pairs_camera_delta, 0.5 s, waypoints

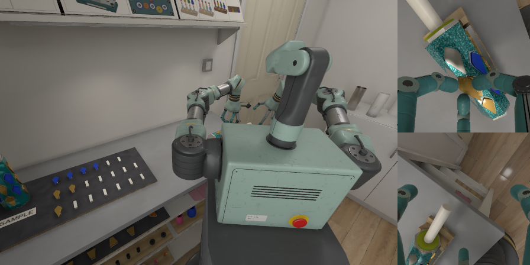R 415 -104 1174, -28 61 74, 54 74 -40, 139, tips 0 -77 147, 67 39 146, -67 38 146. L 186 -54 1079, -6 85 53, 55 47 -70, 20, tips 0 21 133, 14 -9 133, -14 -8 132. Base. Camera 659, 5 -84 -54

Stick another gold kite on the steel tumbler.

R: position x=+0 y=+0 z=+0 grip=+1 thumb thumb_x=+0 thumb_y=+0 thumb_z=+0 index index_x=+0 index_y=+0 index_z=+0 middle middle_x=+0 middle_y=+0 middle_z=+0 | L: position x=+31 y=+0 z=+28 rotation rx=+0.7 ry=+3.9 rz=+2.3 grip=-15 thumb thumb_x=+0 thumb_y=-7 thumb_z=-5 index index_x=-3 index_y=+5 index_z=-3 middle middle_x=+1 middle_y=+4 middle_z=-2 | base forward=+0 left=+0 turn_left=+0.0
